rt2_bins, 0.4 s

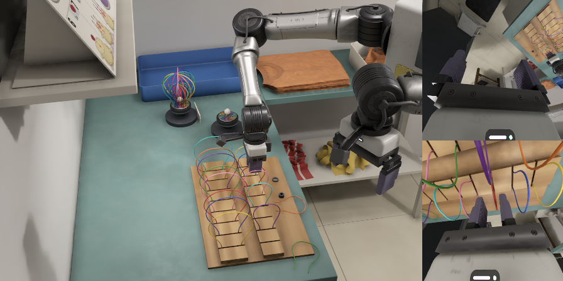R 451 -291 927, 0 0 -100, -48 -88 0, 27. L 620 212 1327, 0 0 -100, 0 -100 0, 94. Base. Camera 1278 666 1976, -46 -65 -60, -80 59 -3

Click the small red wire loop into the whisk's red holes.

0 128 128 128 128 128 128 254 128 128 128 128 128 128 0 128 128 128
